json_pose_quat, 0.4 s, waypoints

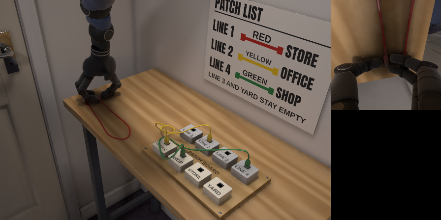R 718 -372 6, 8 18 -98, -60 80 10, 16, tips 0 -20 159, 15 19 160, -15 18 160. Base. Camera -202 -790 605, 82 15 -55, 19 -98 1
{"arm": {"position": [0.718, -0.372, 0.006], "rotation": [0.065, -0.311, 0.945, 0.074], "gripper": 0.016, "thumb": [0.000, -0.020, 0.159], "index": [0.015, 0.019, 0.160], "middle": [-0.015, 0.018, 0.160]}, "base": [0.000, 0.000, 0.000]}

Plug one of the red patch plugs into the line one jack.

{"arm": {"position": [0.719, -0.372, 0.005], "thumb": [0.000, -0.021, 0.159], "index": [0.015, 0.018, 0.160]}}
